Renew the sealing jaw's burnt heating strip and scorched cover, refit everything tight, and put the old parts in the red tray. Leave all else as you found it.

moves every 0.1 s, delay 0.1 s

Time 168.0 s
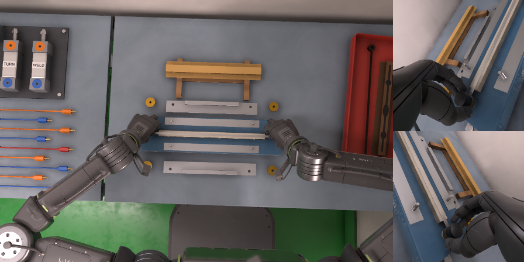C584 R552792279500600500452500588024t512521604i520556605m505557605r492535547l482535543e635728239 L466792281500600499447500415023t513479604i521444605m506443605r492466549l482466544e398741212

R500486499l500499505 L501486499r500500504
R500488499t501500500 L501487498r500500504
R500492499r500500502 Lr500501502l500500501
Rr500500502l501499502 Lr500500502l500500501
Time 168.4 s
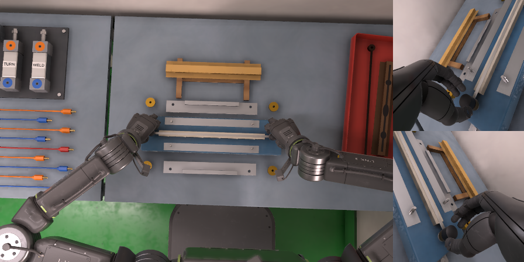C584 R552788279500600500452500588024t512521604i520557605m505557605r492534553l482533548e635726238 L466788281500600500447500415024t513479604i520442605m506442606r492466554l482467547e398740212

Rl500500501 Ll500500501
Rt500501500i500498500m501498500l500500501 Lt500498500i500503500m500504500l500500502
Rt500504500i500496500m501495500 Lt500496500i500505500m500506500
Lt500496500i500505500m500506500
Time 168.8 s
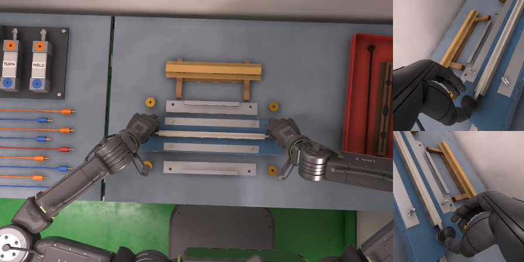C584 R552787279500600500452500588024t513521604i520557605m505557605r492534555l482533550e635725238 L466787281500600500447500415023t513479604i520443605m506443606r492466556l482467549e398740212

Ri500496500m500495500 Lt500496500i500506500m500506500
Rt500503500i500496500m500495500 Lt500497500i500506500m500505500
Ri500496500m500495500 Lt500497501
Rt500503500i500496500 Lt500496500
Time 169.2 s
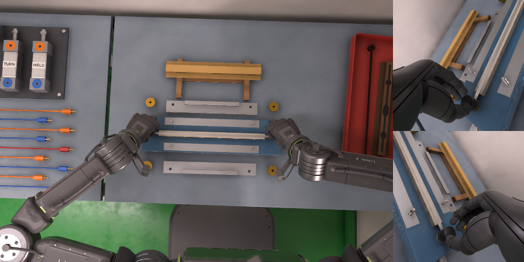C584 R552787279500600500452500588014t513525604i520552605m506551605r492534555l482533550e635725238 L466787281500600500447500415011t513474604i520450606m506451606r492466556l482467550e398740212

Rt500503500i500497500 Lt500496500
Rt500503500 Lt500493498i499504499m499504498r500500499
Rt500503500 Lt500498500i500501500m500500499r499500500
Rt500503499i499498499m499498499 Li500499500
